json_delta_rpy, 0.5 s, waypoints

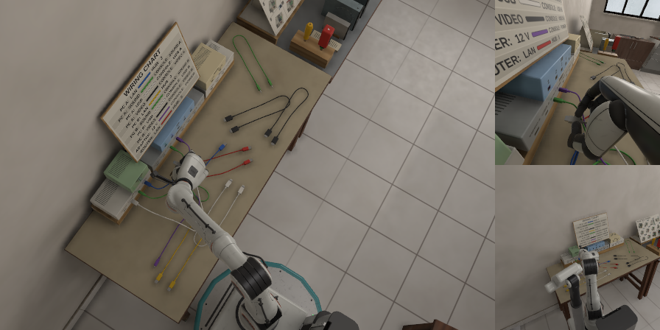R 616 -311 60, 45 -9 -89, -10 -99 5, 2, tips 24 48 154, 27 80 157, 9 64 88, -14 62 79, -31 59 72. Base. Camera 135 172 1973, 13 -31 -94, -85 -52 6

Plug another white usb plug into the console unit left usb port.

{"arm": {"position": {"x": 23.7, "y": 0.0, "z": 2.7}, "rotation": {"roll": -0.3, "pitch": -1.3, "yaw": -0.8}, "grip": 0.00, "thumb": {"thumb_x": 0.4, "thumb_y": 7.1, "thumb_z": -3.0}, "index": {"index_x": 1.2, "index_y": -8.5, "index_z": -4.6}, "middle": {"middle_x": 0.0, "middle_y": 0.0, "middle_z": -0.1}, "ring": {"ring_x": -0.2, "ring_y": 0.4, "ring_z": -0.5}, "little": {"little_x": 0.6, "little_y": 0.0, "little_z": 0.0}}, "base": {"forward": 0.0, "left": -0.2, "turn_left": 0.0}}
